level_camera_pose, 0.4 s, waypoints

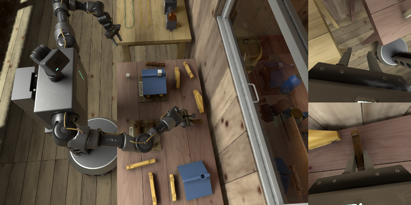R 258 1388 545, 59 81 8, 13 0 -99, 22. L -261 1334 1178, 36 91 -22, -53 1 -85, 47. Base. Camera 1428, 1 90 44, 100 -1 0
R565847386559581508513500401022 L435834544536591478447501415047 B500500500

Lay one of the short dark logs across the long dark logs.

R533832392556581517528500404000 L435835545542591493485500401047
